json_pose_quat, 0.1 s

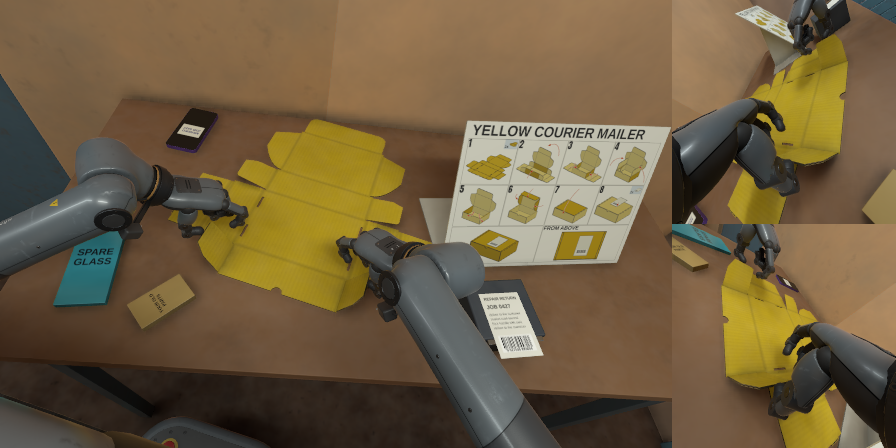R 480 -232 63, 7 8 -99, 64 76 11, 28, tips 17 16 107, 27 78 109, 6 44 75, -13 40 67. L 483 52 63, 8 -8 -99, -63 77 -11, 29, tips 17 -16 108, 27 -78 109, 6 -44 75, -13 -40 66. Base. Camera 128 -215 654, 60 8 -80, 27 -96 11
{"right": {"position": [0.480, -0.232, 0.063], "rotation": [0.021, 0.343, 0.938, 0.050], "gripper": 0.028, "thumb": [0.017, 0.016, 0.107], "index": [0.027, 0.078, 0.109], "middle": [0.006, 0.044, 0.075], "ring": [-0.013, 0.040, 0.067]}, "left": {"position": [0.483, 0.052, 0.063], "rotation": [0.023, -0.336, 0.940, -0.051], "gripper": 0.029, "thumb": [0.017, -0.016, 0.108], "index": [0.027, -0.078, 0.109], "middle": [0.006, -0.044, 0.075], "ring": [-0.013, -0.040, 0.066]}, "base": [0.000, 0.000, 0.000]}

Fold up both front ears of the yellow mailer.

{"right": {"position": [0.481, -0.203, 0.073], "rotation": [0.019, 0.345, 0.937, 0.052], "thumb": [0.019, 0.016, 0.107], "middle": [0.006, 0.044, 0.074], "ring": [-0.013, 0.040, 0.066]}, "left": {"position": [0.482, 0.021, 0.073], "rotation": [0.022, -0.337, 0.940, -0.053], "gripper": 0.027, "thumb": [0.020, -0.017, 0.107], "middle": [0.006, -0.044, 0.074]}}
